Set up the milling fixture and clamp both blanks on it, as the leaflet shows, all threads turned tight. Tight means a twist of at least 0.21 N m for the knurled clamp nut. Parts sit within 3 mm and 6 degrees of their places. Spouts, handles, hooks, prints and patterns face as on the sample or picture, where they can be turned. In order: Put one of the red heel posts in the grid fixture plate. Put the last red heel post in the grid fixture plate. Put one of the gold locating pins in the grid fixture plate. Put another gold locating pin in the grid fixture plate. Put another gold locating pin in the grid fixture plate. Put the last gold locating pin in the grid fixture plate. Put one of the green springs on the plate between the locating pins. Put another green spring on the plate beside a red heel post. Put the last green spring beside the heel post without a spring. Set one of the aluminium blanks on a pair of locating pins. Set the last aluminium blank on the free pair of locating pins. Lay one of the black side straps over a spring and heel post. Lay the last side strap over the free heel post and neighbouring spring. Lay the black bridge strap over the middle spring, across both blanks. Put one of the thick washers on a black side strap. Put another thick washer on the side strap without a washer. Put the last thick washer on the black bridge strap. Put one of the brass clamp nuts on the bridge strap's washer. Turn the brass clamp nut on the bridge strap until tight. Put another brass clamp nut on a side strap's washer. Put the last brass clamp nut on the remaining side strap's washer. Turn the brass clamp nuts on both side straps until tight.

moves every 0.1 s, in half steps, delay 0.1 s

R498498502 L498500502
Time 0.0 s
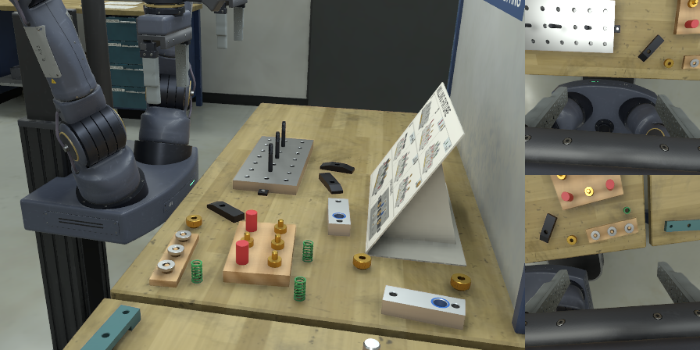C522 R462560482500600500475500403110e395515520 L483553570500600500476500403110e446512636

R506514501
R522538496500500500460
R539566489500500500460
R552592485500500500460
R562608483500500500460
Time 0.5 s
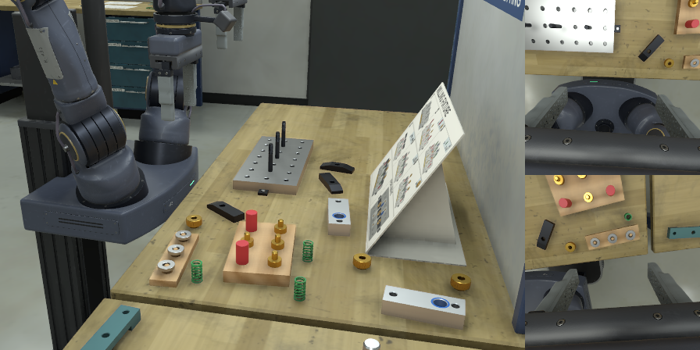C522 R470573480500600500475500403072e400516514 L483553570500600500476500403110e446512636

R566612484500500498468
R568618482 L498498502
R568620482
R560614485
R554608486
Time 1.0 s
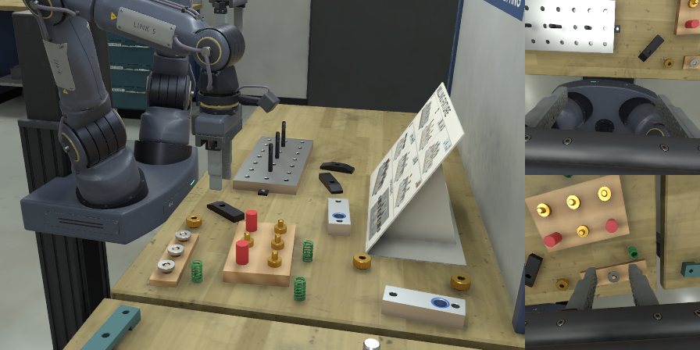C522 R487603475500600501475501403040e416521499 L483553570500600500476500403110e446512636

R541594489
R525572493
R510546498
R502518502
hold
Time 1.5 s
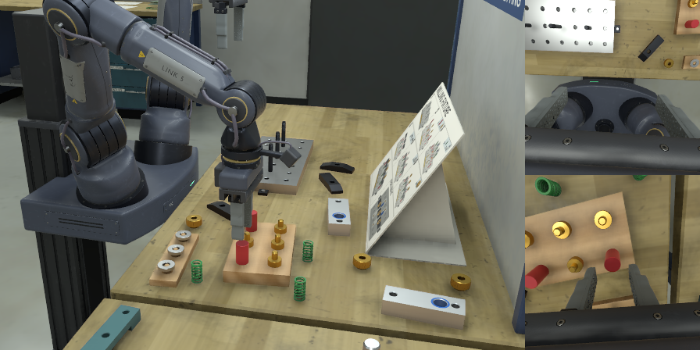C522 R493620473500600500475500403040e425527492 L483553570500600500476500403110e446512636

hold
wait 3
R498496502
hold
R498496502
hold
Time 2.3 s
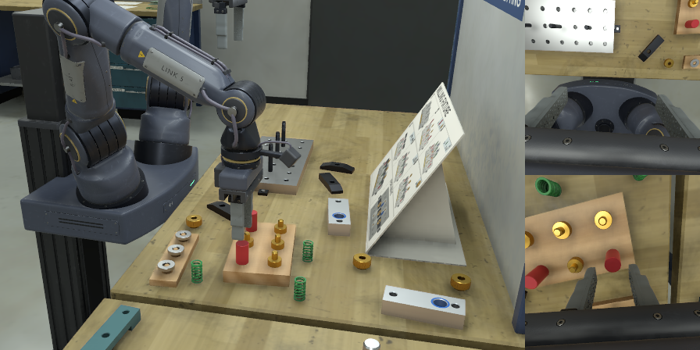C522 R493620473500600500475500403040e425527492 L483553570500600500476500403110e446512636

hold
R498524502
R498548502e515518479
R498556502
R498544502500500500471
R498524502
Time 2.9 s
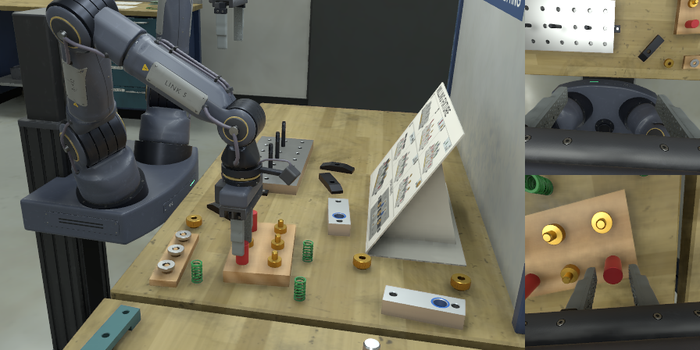C522 R493630474500600500475501403040e428530488 L483553570500600500476500403110e446512636

R498510502
hold
hold
hold
hold
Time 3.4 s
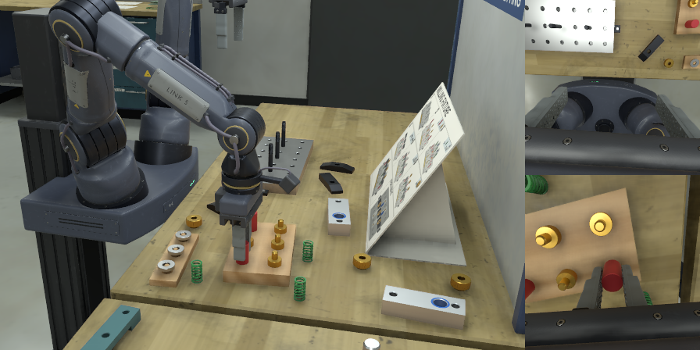C522 R493631474500600500475500403023e429530488 L483553570500600500476500403110e446512636

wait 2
R498470502 L501504530500510500500
R499440508 L505512560500520500460
R504416534 L507518596498530500460
R507410562 L509524620500538500460
R513426593 L512526632500544500500
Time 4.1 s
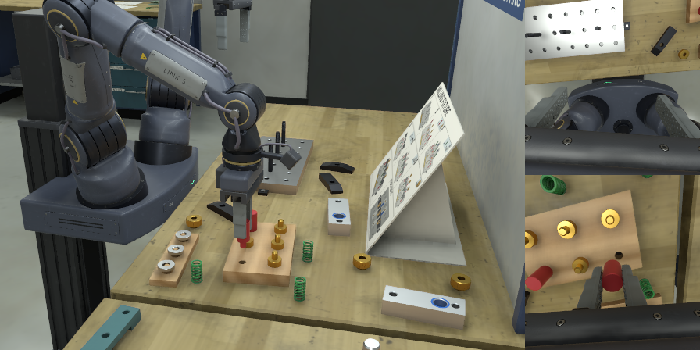C522 R494617480500600500475500403023e424525494 L485557588500600499456499410096e444514653

R515452615 L512526632500546500465
R517472629 L512528636500546500500
R518482633 L513528638502546500500
R518488633 L513528638502546500500e474548592
R517490629 L512526634502546500500e477552587
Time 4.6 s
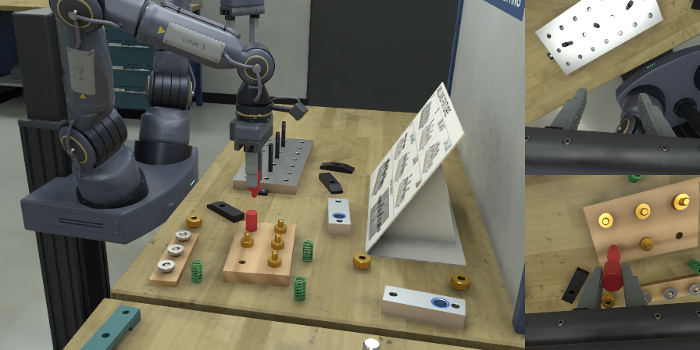C522 R499609512500600500475500403023e426522500 L489564622500600499424499435061e438524679

R517490631 L512526634502546500500e476558582
R517488631 L512526634502546500500e475560574
R517488631 L512528634500546500500e464554557
R517488629 L512528632500546500500e448532530
R516488633 L510530634502546500500e436512505
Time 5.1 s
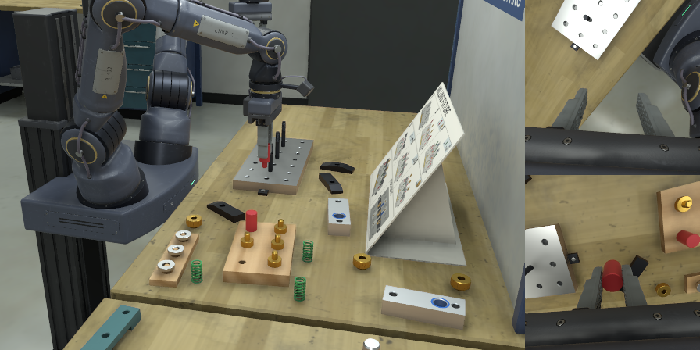C522 R504607546500600500475500403023e441524506 L492572657499600498404499472061e429537696

R517488631 L511532630502546500500e441498488
R517488627 L511542618502544500500e460502493
R517488629 L509550604502538500500e477516510
R517488631 L505554572502526498500
R517490629e562526582 L505548538502514498500
